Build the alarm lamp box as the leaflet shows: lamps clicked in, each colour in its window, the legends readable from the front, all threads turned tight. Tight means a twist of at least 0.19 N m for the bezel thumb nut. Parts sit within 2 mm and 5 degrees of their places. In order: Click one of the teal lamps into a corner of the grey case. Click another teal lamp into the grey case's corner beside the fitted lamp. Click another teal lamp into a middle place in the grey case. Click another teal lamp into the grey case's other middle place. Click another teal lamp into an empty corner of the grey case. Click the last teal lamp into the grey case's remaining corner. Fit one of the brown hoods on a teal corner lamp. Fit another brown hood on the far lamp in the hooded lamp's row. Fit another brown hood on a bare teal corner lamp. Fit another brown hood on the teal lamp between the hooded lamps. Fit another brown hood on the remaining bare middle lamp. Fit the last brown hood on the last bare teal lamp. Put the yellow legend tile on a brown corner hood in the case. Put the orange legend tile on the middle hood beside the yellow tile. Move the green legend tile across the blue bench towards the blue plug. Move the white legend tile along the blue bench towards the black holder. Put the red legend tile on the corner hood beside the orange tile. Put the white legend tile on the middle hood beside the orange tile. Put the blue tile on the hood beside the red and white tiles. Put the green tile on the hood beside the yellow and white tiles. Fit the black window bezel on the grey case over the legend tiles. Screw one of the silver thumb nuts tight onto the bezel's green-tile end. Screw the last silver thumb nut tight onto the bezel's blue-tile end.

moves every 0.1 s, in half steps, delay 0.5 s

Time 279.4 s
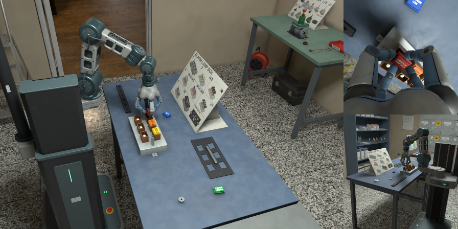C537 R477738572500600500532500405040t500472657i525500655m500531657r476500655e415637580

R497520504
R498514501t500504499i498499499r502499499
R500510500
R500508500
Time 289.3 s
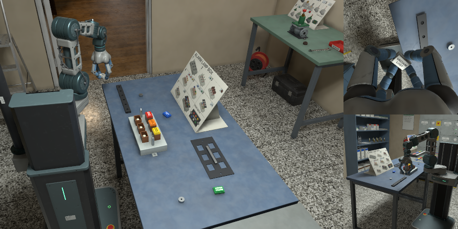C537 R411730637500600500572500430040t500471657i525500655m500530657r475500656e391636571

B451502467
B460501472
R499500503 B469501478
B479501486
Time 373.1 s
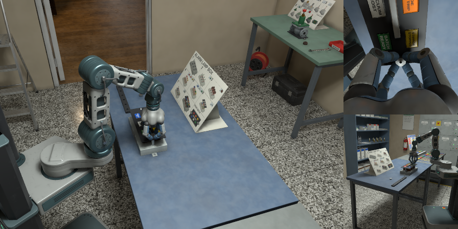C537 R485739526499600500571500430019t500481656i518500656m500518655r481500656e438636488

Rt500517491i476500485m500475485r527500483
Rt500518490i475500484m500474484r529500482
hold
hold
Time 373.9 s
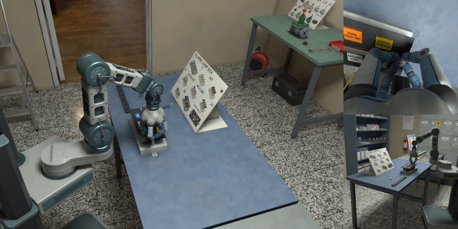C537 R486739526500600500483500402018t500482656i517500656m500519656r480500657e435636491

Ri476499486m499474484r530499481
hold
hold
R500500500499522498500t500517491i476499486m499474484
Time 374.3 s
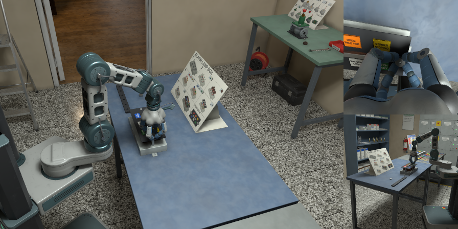C537 R486739526499600500466500406018t500482656i517500655m500519656r480500657e435636492

R500500500500538500500i476499486m499474484
R500500500500530500500i476499486m498474484r530499482
Ri475499485m498473484r529499482
Ri475499485m498473484r529499482
Ri475499485m498474484r529499482
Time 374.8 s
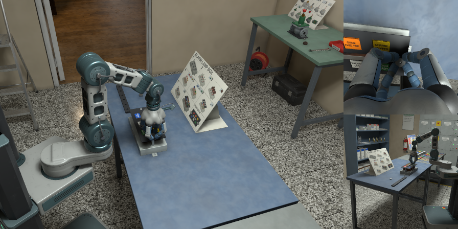C537 R485739526500600500461500408018t500482656i517500655m500519656r480500657e434636492

Ri475499485m498473484r529499482
Rt500509496i487499493m499486493r516499492
R500498500t500499500i501500500m500499500r501500500
Rt500498500i502500500m500502500r498500500
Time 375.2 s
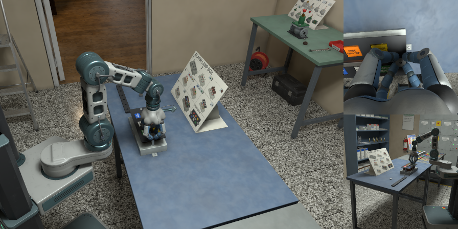C537 R485739526500600500450500413018t500482656i518500656m500519656r481500657e434636493

R502500499t500496500i504500500m500504500r496500500
Rt500494500i507500500m500507500r493500500
R500502500t500492501i508500501m500508501r492500500
Rt500494501m500505501r494500500
Rm500503501
hold
R501498502t500493501i507500501m500509501r493500501
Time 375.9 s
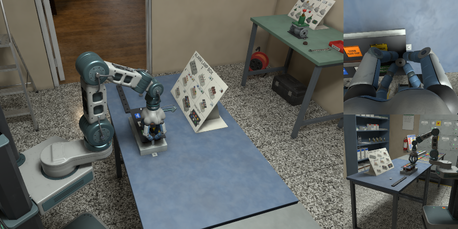C537 R486739526500600500449500414027t500477656i522500656m500523656r476500657e434636493

R498482505t500478500i519500500m500523500r482500500
R496464515500498500500t500478500i521500500m500524500r480500500
R491464545500488500500t500486500m500516500
R484476572500472500500i508500500m500506500
R483486579500444500500
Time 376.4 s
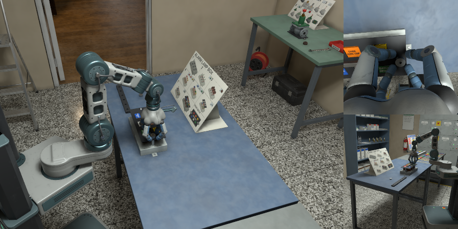C537 R486739526500600500449500414037t500471657i528500657m500528657r471500657e434636493

R485490570500422500500
R488492562500412500500e522502518
R489492563500410500500
R489494563500410500500
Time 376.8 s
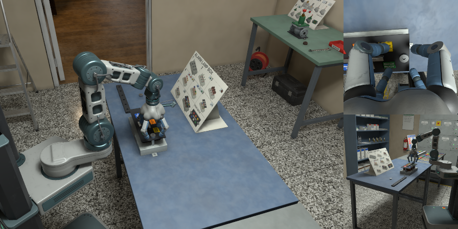C537 R484733532500600500454500411081t500450658i548500657m500550658r451500657e432636495

R484496563502408499500
R484498563502408499500
R488498562500410500500
R489500563500410500500
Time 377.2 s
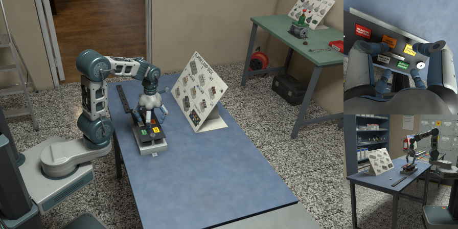C537 R481731547500600500509500400082t500450658i549500657m500550658r450500657e436636500

R487502564501410502500
R486502562503410501500
R486504562502410499500
R486504562502410499500
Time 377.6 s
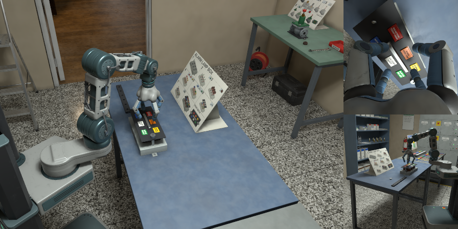C537 R478730560500600500569500428082t500450658i549500657m500550658r450500657e439638508

R486506562500410500500
R486508562500410500500
R487510564502410499500
R486512567502418499500
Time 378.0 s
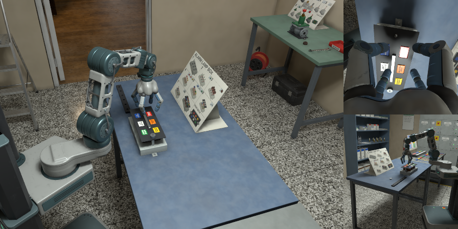C537 R475731574500600500599500486082t500450658i549500657m500550658r450500657e441641516

R485514570502432499500
R485516565502460499500
R489514554
R493508532
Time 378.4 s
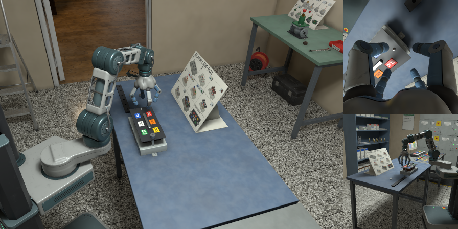C537 R472732587500600500587501550082t500450658i549500657m500550658r450500657e442645527

hold
hold
R502500499500500500500
hold
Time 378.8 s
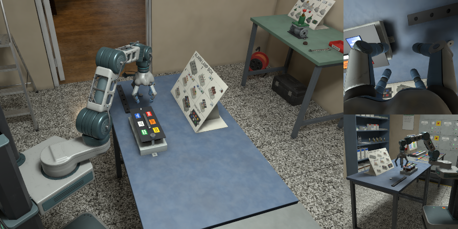C537 R468735601500600500560500580082t500450658i549500657m500550658r450500657e442651538

R500500500
B502500505
B508500519
R499500503 B515500538
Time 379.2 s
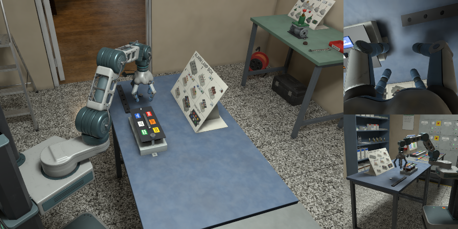C537 R468736604500600500560500580082t500450658i549500657m500550658r450500657e442651539

R498502505 B519501551
B519501552
B516501541
B510500523
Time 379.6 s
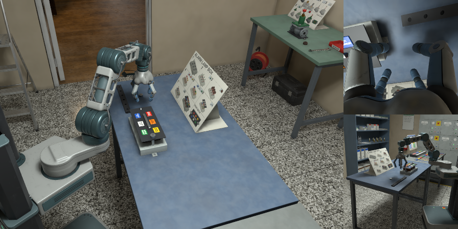C537 R467736605500600500559500581082t500450658i549500657m500550658r450500657e441651541

B506500501
R503498496 B508500479
B514500461
R507502501 B519499450
